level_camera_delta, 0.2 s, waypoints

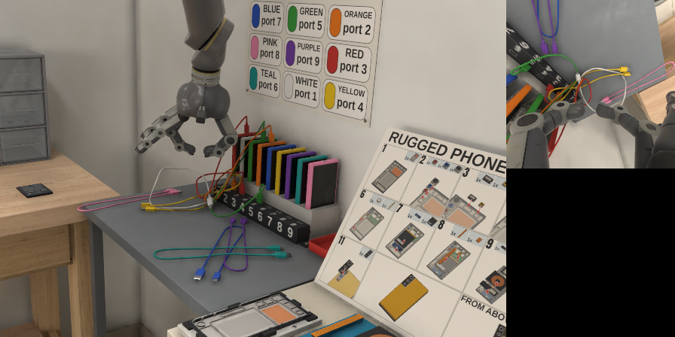R -107 338 1230, -8 96 26, -100 -9 1, 17, tips 0 -21 158, 30 124 157, 0 19 160, -30 125 157. Base. Camera 473, 1 29 96, 100 -4 0

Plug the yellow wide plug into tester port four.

R500504498500503500497t500501499i500500501m500498499r500499501 B500500500
